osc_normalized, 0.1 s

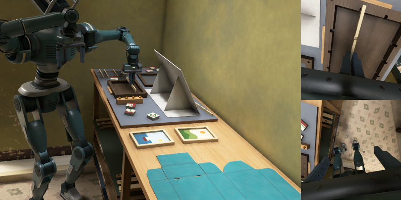R 398 -124 1175, 0 0 -100, 0 -100 0, 110. L 284 391 935, 0 0 -100, -49 -87 0, 5. Base. Camera 1571 -918 1590, -60 70 -38, 73 67 8

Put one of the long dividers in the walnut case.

[0.000, 0.000, 0.000, 0.000, 0.000, 0.000, -1.00, -0.002, 0.011, -0.001, 0.000, 0.000, 0.000, 1.00, 0.000, 0.000, 0.000]
